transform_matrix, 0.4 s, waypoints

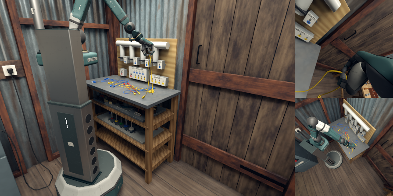R 235 -469 1196, -11 -21 -97, 55 -83 12, 0, tips 18 35 106, 19 50 108, 6 43 69. Base. Camera -915 -795 1325, 90 26 -35, 29 -96 1
matrix: 0.826 0.552 -0.112 0.235 0.523 -0.825 -0.213 -0.469 -0.210 0.117 -0.971 1.196; gripper: 0.000; thumb: 0.018 0.035 0.106; index: 0.019 0.050 0.108; middle: 0.006 0.043 0.069
base: 0.000 0.000 0.000

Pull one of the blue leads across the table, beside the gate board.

matrix: 0.589 0.788 -0.182 0.328 0.724 -0.614 -0.316 -0.518 -0.360 0.054 -0.931 1.102; thumb: 0.018 0.037 0.106; index: 0.020 0.048 0.106
